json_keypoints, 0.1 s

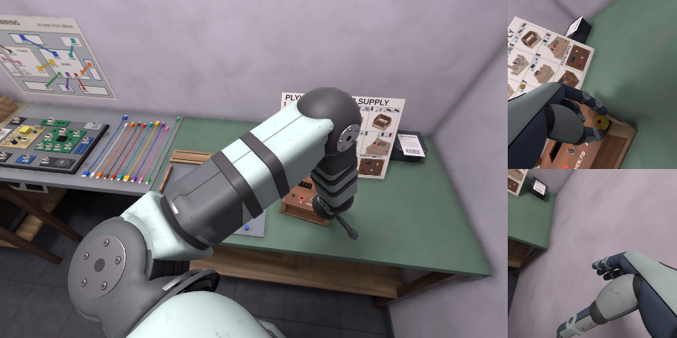R 332 -454 549, 0 0 -100, 100 0 0, 81, tips 13 -10 103, 18 89 104, 3 90 105, -11 90 102. L 531 114 96, 2 2 -100, -100 -7 -2, 1, tips 1 -30 104, 24 -49 106, 6 -37 61, -8 -35 55. Base. Head 43 52. Camera 109 50 764, 45 42 -79, 69 -73 0
{"right": {"points": [332.1, -454.6, 669.1, 281.7, -454.3, 549.2, 382.3, -454.3, 549.0], "thumb": [12.5, -10.3, 103.3], "index": [17.8, 89.0, 104.3], "middle": [3.3, 89.6, 105.3], "ring": [-10.5, 89.9, 102.2]}, "left": {"points": [528.5, 112.4, 215.5, 520.6, 113.7, 95.3, 541.6, 115.2, 95.7], "thumb": [0.6, -29.6, 104.3], "index": [24.3, -49.2, 106.0], "middle": [5.9, -37.3, 61.4], "ring": [-8.4, -34.5, 54.7]}, "base": [0.0, 0.0, 0.000], "head": [0.757, 0.906]}

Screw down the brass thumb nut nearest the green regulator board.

{"right": {"points": [332.0, -454.7, 669.0, 281.5, -454.5, 549.1, 382.1, -454.5, 549.0]}, "left": {"points": [528.8, 112.3, 214.9, 517.3, 113.3, 94.6, 545.5, 115.2, 95.2], "thumb": [4.3, -23.6, 104.3], "index": [21.3, -55.3, 106.0], "middle": [5.9, -37.3, 61.5], "ring": [-8.4, -34.5, 54.0]}}
